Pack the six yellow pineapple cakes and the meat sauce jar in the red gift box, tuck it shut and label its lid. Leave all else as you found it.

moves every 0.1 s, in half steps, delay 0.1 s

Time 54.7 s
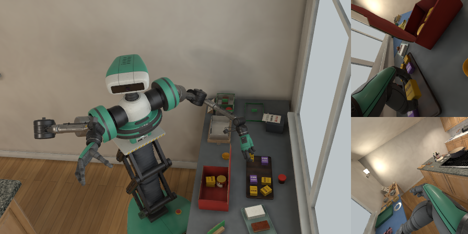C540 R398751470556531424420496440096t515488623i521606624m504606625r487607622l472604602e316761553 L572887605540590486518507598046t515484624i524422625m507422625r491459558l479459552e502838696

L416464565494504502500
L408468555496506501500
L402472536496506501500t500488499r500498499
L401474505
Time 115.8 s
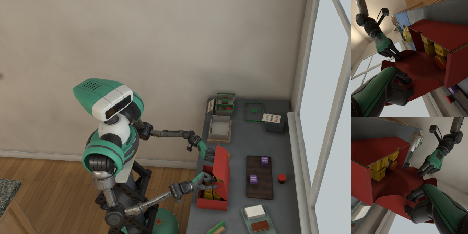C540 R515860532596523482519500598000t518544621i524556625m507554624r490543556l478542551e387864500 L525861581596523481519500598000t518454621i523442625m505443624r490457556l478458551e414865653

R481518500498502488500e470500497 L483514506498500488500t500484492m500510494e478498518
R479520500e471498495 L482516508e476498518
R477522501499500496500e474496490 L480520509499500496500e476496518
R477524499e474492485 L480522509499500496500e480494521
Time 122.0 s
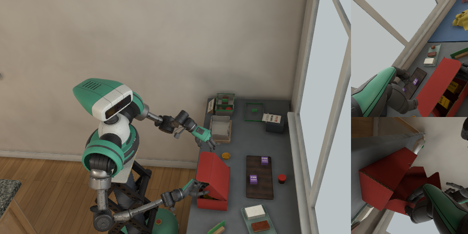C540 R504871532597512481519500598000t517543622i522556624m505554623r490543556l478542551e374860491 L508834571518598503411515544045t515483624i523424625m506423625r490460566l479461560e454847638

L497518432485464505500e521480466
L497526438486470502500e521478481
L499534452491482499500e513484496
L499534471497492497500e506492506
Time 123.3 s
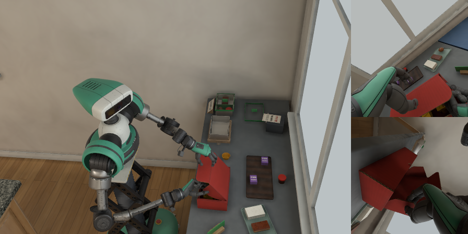C540 R504871532597512481519500598000t517543622i522556624m505554623r490543556l478542551e374860491 L507844555517598497403517519045t515483624i523424625m506423625r490460566l479461560e457844634

Rt501506498i500497499m500498499 L500530500
Rt500499500i500501500m500501500 L499524498
Rt500499500i500501500m500501500 L500516500
R499502498t500499500i500502500m500502500
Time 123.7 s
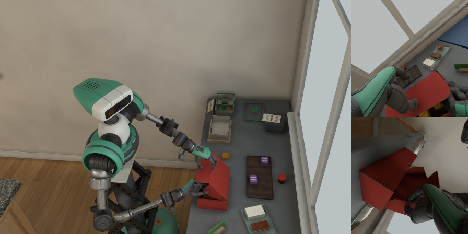C540 R504871532597512481519500598000t517541622i523557625m505555624r490543556l478542551e374860491 L507850555517598497403517519044t514483624i523424625m506423625r490460566l479461560e455846636

R479500494t500499500i500503500m500502500
R455498489t501499500m500502500
R437496493506502506500t500489501i500509501m500509501r500498503l500498502
R434494498511504513500t499481501i501514501m500515501r500499503l500499503
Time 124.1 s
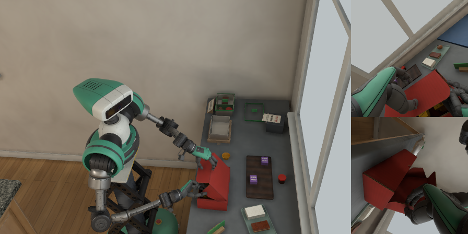C540 R498871531597513481519500598006t517539622i523560625m505558624r490543556l478542551e367857489 L507850555517599497403517519045t515483624i523424625m506423625r490460566l479461560e455846636

R445492499516506522500t499478502i501518501m501520501r500498507l501498506
R461492491520506529500t499483501i501515500m501516501r500499505e453516568 L500500500t501500500
R483494472523508532500m501510500r500500504l500500503
R500496454523508532500t499495500r500500502l500500502
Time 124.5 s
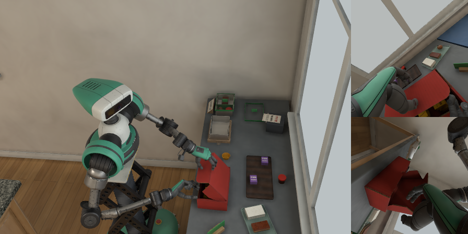C540 R488870529593531480524492597050t515515624i524580626m506579625r490541563l479539557e357860500 L507850555517598497403517519044t515483624i523424625m506423625r490460566l479461560e455846636

R516498440523510532500r500500502
R528498436523510532500 Lt500501500
R537498440523510532500r500499501l500500501
R543496446521508533500r500499501
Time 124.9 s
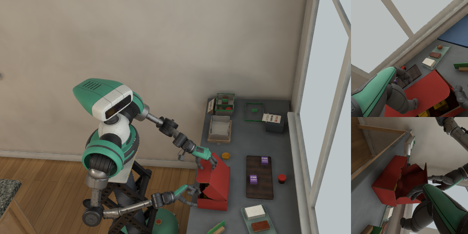C540 R489871519584551481531484593055t515512624i524582625m506582625r490541565l478539559e362861499 L507850555517598497403517519044t515483624i523424625m506423625r490460566l479461560e455846636

R549494457521508533500
R550494467521510533500
R554494478521512533500e591502494
R556492486521512533500
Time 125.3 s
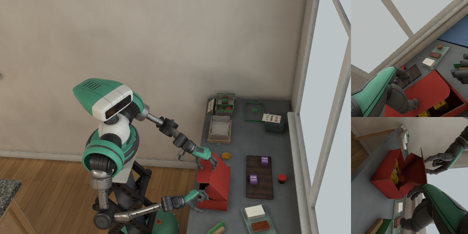C540 R498871510569571486541477588055t515512624i524582625m506582625r490540566l478539559e378862495 L507850555517598497403517519045t515483624i523424625m506423625r490460566l479461560e455846636

R558492492521510533500
R558494498521510533500
R558498504521510533500
R558502511519512534500
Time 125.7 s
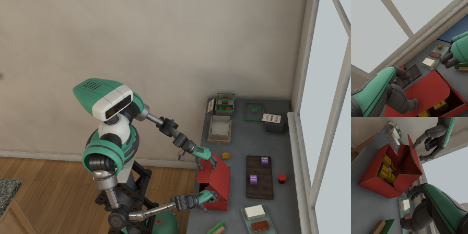C540 R510871509547588495555475580055t515512624i524582625m506582625r490540566l478539559e401859494 L507850555517598497403517519045t515483624i523424625m506423625r490460566l479461560e455846636

R558504517519512534500
R557510526519512532500
R554518537519510532500
R551528547516510531500
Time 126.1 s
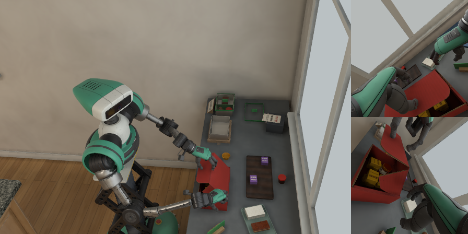C540 R521873513525597506566479572055t515512624i524582625m506582625r490540566l478539559e418853498 L507850555517598497403517519045t515483624i523424625m506423625r490460566l479461560e455846636

R537540543511506522500
R521552533
R505554522
R498550513
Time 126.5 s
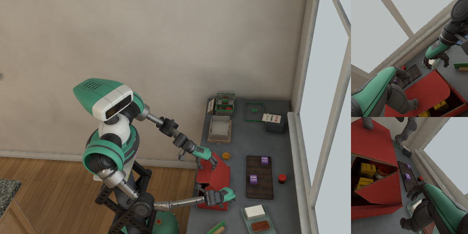C540 R528882522512598513571483568055t515512624i524582625m506582625r490540566l478539559e425851503 L507850555517599497403517519045t515484624i523424625m506423625r490460566l479461560e455846636

R494546508
R496540508e489504493
R497524505e492500488 Lt499500500
hold
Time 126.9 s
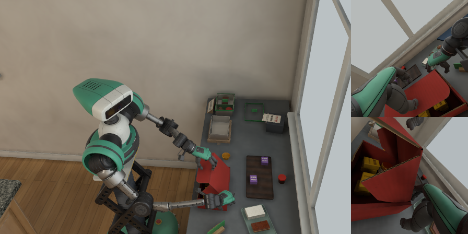C540 R527891524513598512571482568055t515512624i524582625m506582625r490540566l478539559e423852502 L507850555517598497403517519045t515484624i523424625m506423625r490460566l479461560e455846636

hold
R500500500 Lt499499500
Lt499499501
hold
L500502500498500494500
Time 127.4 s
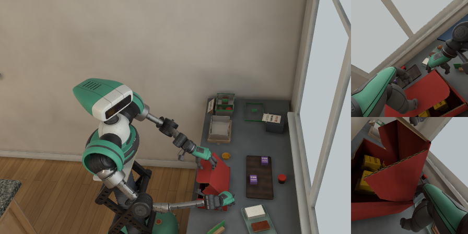C540 R527891524513598512571482568055t515512624i524582625m506582625r490540566l478539559e423852502 L507850555517599497403517519045t515483624i523424625m506423625r490460566l479461560e455846636

L498506501498500486500
L497512503496500476500
L495516504493500466500t500499499
L494518502494500462500
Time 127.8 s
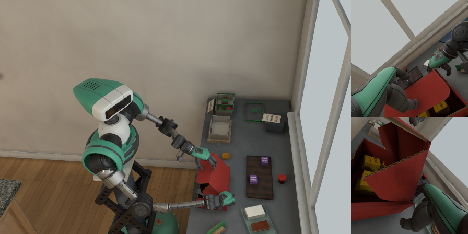C540 R527891524513598512571482568055t515512624i524582625m506582625r490540566l478539559e423852502 L507851555528596495406528518045t515483625i523424625m506423625r490460566l479461560e452849640

L496518501494500462500e479512538
L500520500495500470500e485508530
L504522501
L508526499500500500500
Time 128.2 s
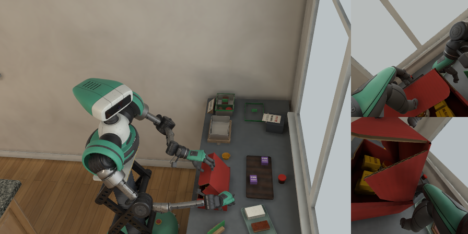C540 R527891524513598512571482568055t515512624i524582625m506582625r490540566l478539559e423852502 L507854555547588491414548517044t515483624i523424625m506423625r490460566l479461560e449850645

L512526498502500512500t500501500
L510530499504500518500
L508530499504500520500
L504530501504500518500
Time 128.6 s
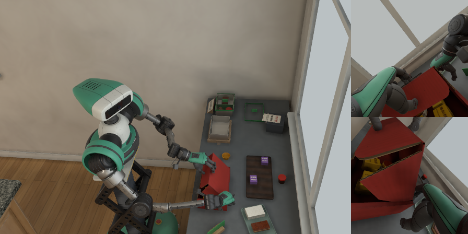C540 R527891524513598512571482568055t515512624i524582625m506582625r490540566l478539559e423852502 L508859555541591492411542518044t515483624i523424625m506423625r490460566l479461560e449851644

Ri499499500 L503530501502500514500
R500500500 L498532501501500510500
L496532501502500506500
L494532502
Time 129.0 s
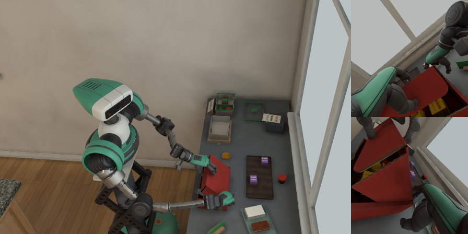C540 R527891524513598512571482568055t515512624i523582625m506582625r490540566l478539559e423852502 L507865555532594493407533518046t514485624i523423625m506423625r490460566l479461560e448852643

Ri501500500 L492532502501500496500t501495500i500501500m500501500
L494526502498500492500t501491500i500503500m500503500r500500498l500500498
L499516503t501490499r500500497
Ll501500497
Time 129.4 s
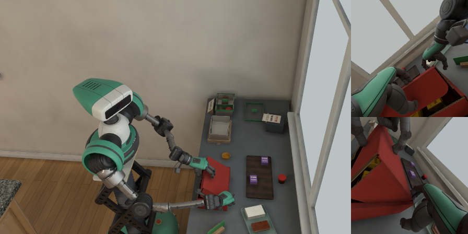C540 R527891524513598512571482568055t515512624i524582625m506582625r490540566l478539559e423852502 L506869555535593493409536518047t514485624i524423625m506423625r490460565l478461559e446853645

Lr500499498l501499498
Lr500499498l500499498
Lt501492499r500499498l500499498
L503508501r500499498
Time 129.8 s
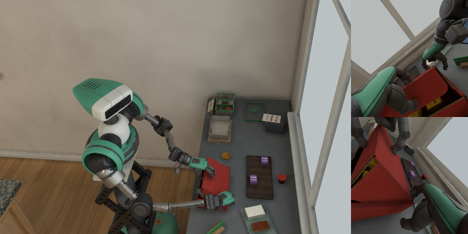C540 R527891524513598512571482568055t515512624i524582625m506582625r490540566l478539559e423852502 L506869555536593492409537518046t515484624i524424625m506423625r490459562l479460556e446853645

L499516503501498496500r500499498l500500498
L495526504498500488500r500499498e492504513
Ri501499500 L491532505498500482500t501493500m500502500
L487532506497500478500t500495500i500501500m500501500
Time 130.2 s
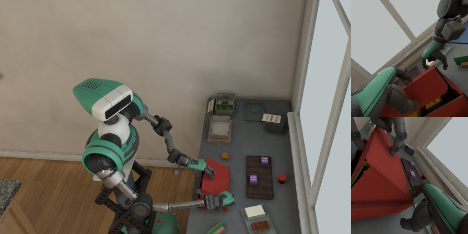C540 R527891524513598512571482568055t515512624i524582625m506582625r490540566l478539559e423852502 L505872555541591491411542518046t515484624i524424625m506423625r490458559l478460554e445854647

L483530506496498474500t500498500
Ri500499500 L481526506495500477500t499500500i500499500m500500499r500500501
L481516506499500496500t500501500m500499500
L484504503504500520500t500502500i500499500m500498500
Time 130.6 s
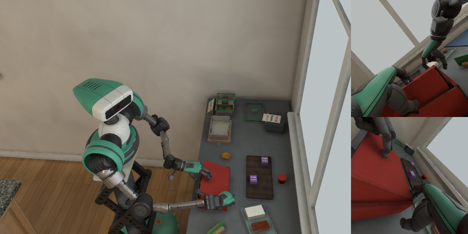C540 R527891524513598512571482568055t515512624i524582625m506582625r490540566l478539559e423852502 L502876556555583489419556516049t515486625i524421625m506422625r490458559l478460554e440856650

L488498502507500534500i500499500m500498500
L487498500507500535500t500505500i500495500m500496500r500501501l500500501
L488504502505500530500t500508500i499492500m500492500r500500502l500500502
L490508501505500522500i499492500m500493500r500500502e510496493
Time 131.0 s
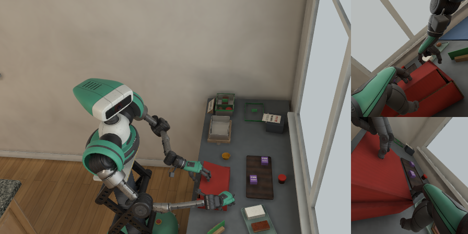C540 R527891524513598512571482568055t515512624i524581625m506582625r490540566l478539559e423852502 L499877557534594493408535518062t515491625i524414626m506413625r490458561l478460555e441856648

L492516501502500512500m500495500r500500503l500500502
L494522502502500506500
Ri500501500 L496528501l500500502
L498530501501500502500m500501501r500500502
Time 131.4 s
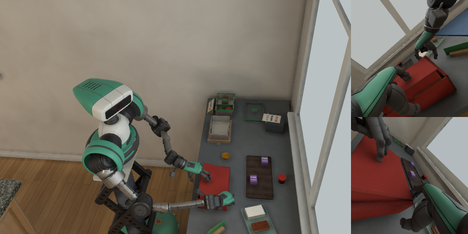C540 R527891524513598512571482568055t515512624i524581625m506582625r490540566l478539559e423852502 L497880557529595494406530519071t515495625i523409625m506408625r490458563l478460557e441856648

L498530501i500501500l500500502
L498528501i501502500m500502501r500501501l501500501
L498518501m501502500r500501501l501501502
Li500502500m501503500l501501501
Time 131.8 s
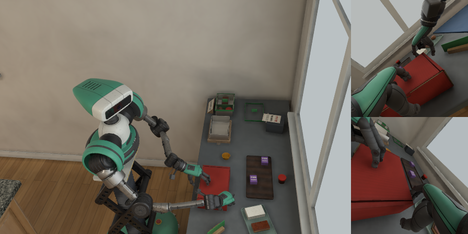C540 R527891524513598512571482568055t515512624i524582625m506582625r490540566l478539559e423852502 L496885557529596494406529519070t515495625i524410625m506408626r490459565l478460559e440857648

Lm500504500
hold
Lm500505500
L500504500
L500508500m500506500
L500510500
Lm500506500
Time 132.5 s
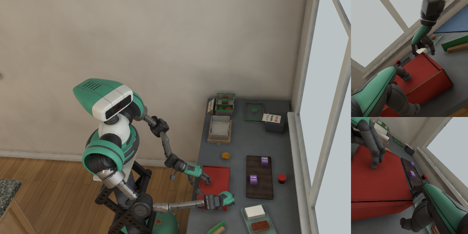C540 R527891524513598512571482568055t515512624i524582625m506582625r490540566l478539559e423852502 L497886557529595494406530519069t515495625i523412625m506410625r490459566l479461559e439857648

hold
Ri500499500 L498508501
Lm500507500
R502496499 L498504501
R503476495 L498484501
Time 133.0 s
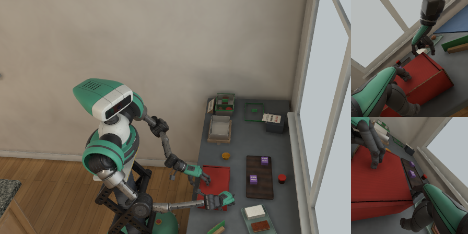C540 R527891524513598512571482568055t515512624i524582625m506582625r490540566l478539559e423852502 L497886557530595494407530519069t515495625i523412625m506410625r490459566l479461559e439857649

R503454491t500497500i500503500m500503500 L501458504t500498500i500502500m500506500
R499436485500502500500t500493500i500508500m500507500 L512436519499500498500t500492500i500508500m500506500e519484515
R491432484m500507500 L526432540498500494500t500489500i500512500m500508500e520476536
R462438472504504499500 L541446569499500490500t500489500i500512500m500512500
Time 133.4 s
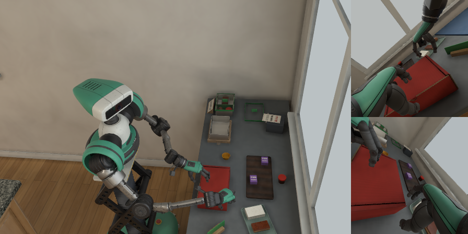C540 R526880521513598512571482568067t515506624i524588626m506588625r490540566l478539559e424851499 L499876561531595494407531519054t515488625i523419626m506419625r490459566l479461559e442855652

R429448462505504496500 L556462589498498486500t500490500i500511500m500511500
R406462450506506494500 L562480600497498484500t500491500i500505500m500505500
R399466447508506491500 L564488601496498482500t500497500i500504500m500503500e483460590
R398472445510508493500 L564496601496498480500t500497500e479456585
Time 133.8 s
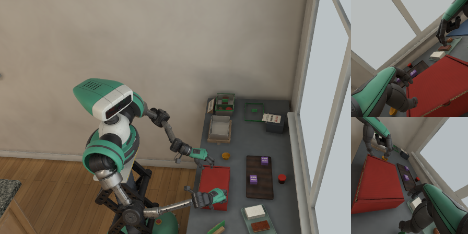C540 R510871512519597515573476564069t515505624i524589625m506589625r490540566l478539559e408856492 L511870580540591492410541517034t515478625i523429626m506429625r490459566l479461559e440848668

R401474446510508493500e399520480 L566500601498498480500t500493498i500505499m500504499
R401474446508508493500e401516488 L566506601498500480500t500498500i500501500m500501500
R400474444506506494500e403510493 L566512601496500480500
R400472444507506496500e408504496 L566512599495498478500
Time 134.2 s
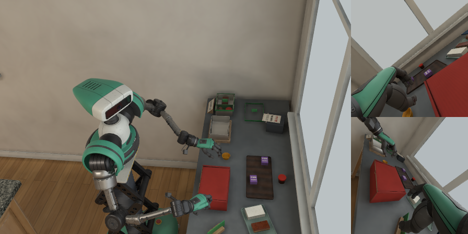C540 R490865501525595518575469559069t515505624i524589625m506589625r490540566l478539559e387859489 L525871599552585490417553516029t515475624i523431625m506431625r490459566l479461559e435840682

R405474447507504496500e416500502 L566514599495498478500
R421478456 L566514599498498480500
R444484470 L568514600498498482500
R472492484 L567514598496498482500
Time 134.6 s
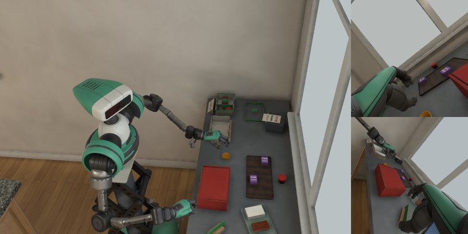C540 R474860493528594520575465556069t515505624i524589625m506589625r490540566l478539559e374859490 L539873619564576489425565513030t515476625i523431626m506431625r490459566l479461559e431836688

R491498492 L567514598497500484500
R499500498 L567512598498500488500e498514492
L564510595499498490500e504516486
L552506578498498494500e508516485
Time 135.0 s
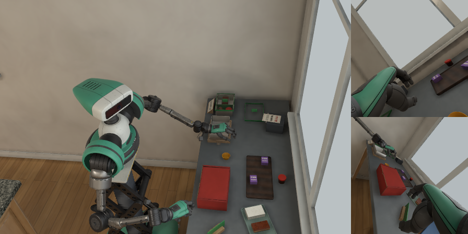C540 R473860492527594520575466556069t515505624i524589625m506589625r490540566l478539559e373859489 L552875636570571488430571513030t515476625i523431626m506431625r490459566l479461559e430838687

L537502557e508512485
L521498531e505506490
Le503502495
hold
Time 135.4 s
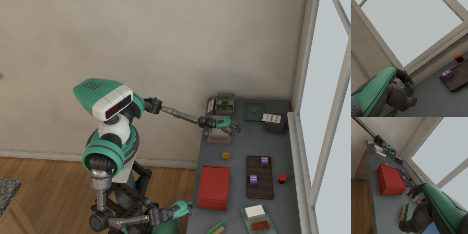C540 R473860492527594520575466557069t515505624i524589625m506589625r490540566l478539559e373859489 L559876646571569487432572512030t515476625i523431626m506431625r490459566l479461559e431840684

hold
B500502499
B500507498
B501515495
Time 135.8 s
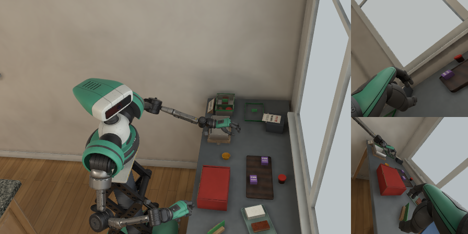C540 R473860493527594521575466556069t515505624i524589625m506589625r490540566l478539559e373859490 L559876646571569488432572512030t515476625i523431626m506431625r490459566l479461559e431840685

L501500504 B502524492
B502533489
B503540487
B503547485
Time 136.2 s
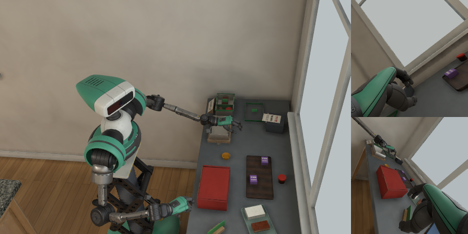C540 R473860502528594520577466554069t515505624i524589625m506589625r490540566l478539559e374859502 L564876653571569486432572514030t515476625i523431626m506431625r490459566l479461559e437840695

B504552483
B504556482
B504558481
B504561480
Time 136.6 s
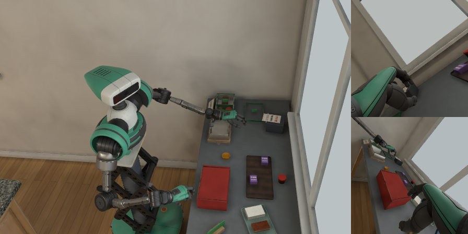C540 R475860519529594518579466550069t515505624i524589625m506589625r490540566l478539559e375859524 L573876666570569482433572517030t515476625i523431626m506431625r490459566l479461559e449840714

B504562480
B505561480
B505559481
B504557481
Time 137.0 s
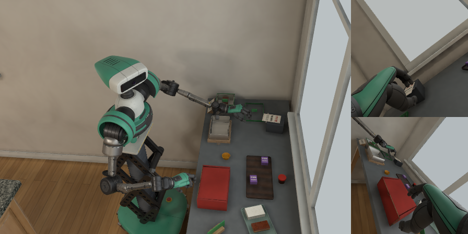C540 R478860539530594516582466546069t515505624i524589625m506589625r490540566l478539559e379859549 L584876680569569478434572521030t515476625i523431626m506431625r490459566l479461559e462840734

B504553483
B503547484
B503540487
B502533489
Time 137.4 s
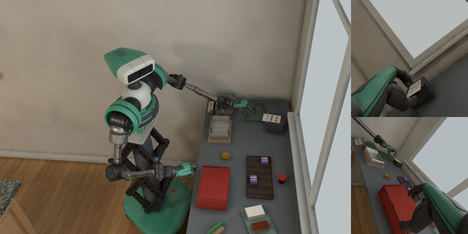C540 R481860553530594515584466543069t515505624i524589625m506589625r490540566l478539559e382859564 L592876689568569475435572523030t515476625i523431626m506431625r490459566l479461559e472840747

B502526492
B501518494
B500509497
hold
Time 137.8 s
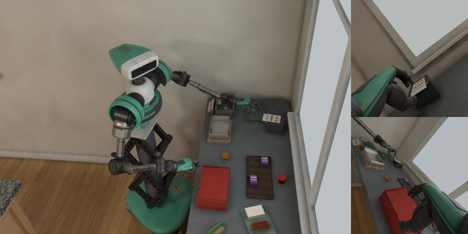C540 R483860560531594514585466541069t515505624i524589625m506589625r490540566l478539559e384859576 L597876694567569474435572525030t515476625i523431626m506431625r490459566l479461559e479840756

hold
hold
hold
hold
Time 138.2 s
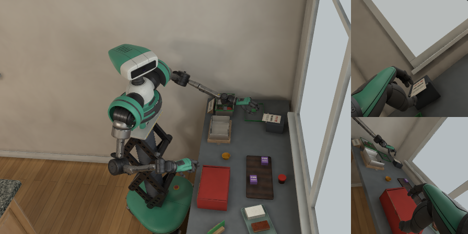C540 R482860559531594515585466541069t515505624i524589625m506589625r490540566l478539559e384859576 L596876693567569474435572525030t515476625i523431626m506431625r490459566l479461559e479840756

hold
hold
hold
hold
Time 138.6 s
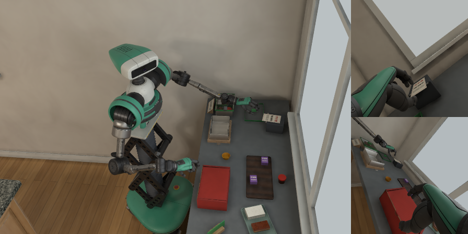C540 R482860560531594515585466541069t515505624i524589625m506589625r490540566l478539559e384859576 L597876694567569474435572525030t515476625i523431626m506431625r490459566l479461559e479840756

hold
L513516500
L523530499
L526538496
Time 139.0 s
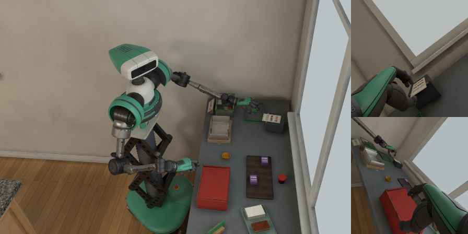C540 R482860560531594515585466541069t515505624i524589625m506589625r490540566l478539559e384859576 L598878694567569474435572525030t515476625i523431626m506431625r490459566l479461559e479841755

L522534497
L512524498
L503512501
hold
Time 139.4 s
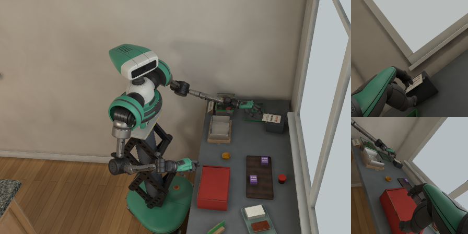C540 R482860559531594515585466541069t515505624i524589625m506589625r490540566l478539559e384859576 L602883693567569474435572525030t515476625i523431626m506431625r490459566l479461559e476853741

hold
hold
hold
L518502496
L535506491
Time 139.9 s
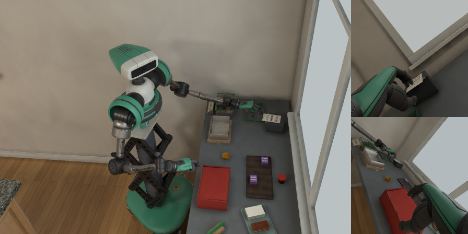C540 R482860560531594515585466541069t515505624i524589625m506589625r490540566l478539559e384859576 L602883693567569474435572525030t515476625i523431626m506431625r490459566l479461559e476853741

L539510485
L537508486t500497500i500503500m500502500
L534506487t500494500i500505500m500504500
L530502488500498500500i500506500m500505500
